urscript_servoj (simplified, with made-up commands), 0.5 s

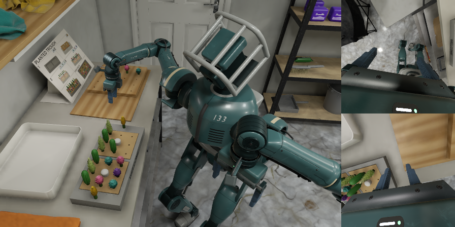R joints 84 126 -73 127 -84 92 -121, 203 -509 157, 9 -6 -99, -83 -55 -4, 42. L joints 138 59 -95 111 -52 113 -120, 319 260 352, 0 0 -100, 0 -100 0, 110. Torso joints 364. Base. Camera 727 416 960, -54 -53 -66, -71 70 2
right: servoj([1.4637, 2.1915, -1.2759, 2.2234, -1.4594, 1.6100, -2.1094])
right: rq_move(158)
left: servoj([2.4114, 1.0315, -1.6575, 1.9460, -0.9026, 1.9797, -2.1024])
left: rq_move(0)
set_torso([0.364])
set_base([0.000, 0.000, 0.0000])

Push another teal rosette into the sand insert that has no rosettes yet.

right: servoj([1.4714, 2.4651, -1.3563, 2.0596, -1.4624, 1.6026, -2.1948])
right: rq_move(139)
left: servoj([2.4131, 1.0295, -1.6567, 1.9433, -0.9012, 1.9820, -2.1021])
set_torso([0.363])
set_base([0.000, 0.000, -0.0001])
